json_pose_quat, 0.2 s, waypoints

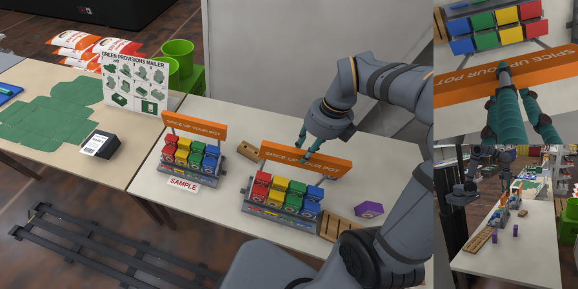R 454 148 282, 1 0 -100, -69 72 -1, 35. Base. Camera 2 207 816, 50 31 -81, 52 -85 0
{"arm": {"position": [0.454, 0.148, 0.282], "rotation": [0.003, -0.372, 0.928, -0.002], "gripper": 0.035}, "base": [0.000, 0.000, 0.000]}

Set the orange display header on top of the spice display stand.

{"arm": {"position": [0.456, 0.149, 0.277], "rotation": [0.006, -0.374, 0.927, 0.000], "gripper": 0.028}}
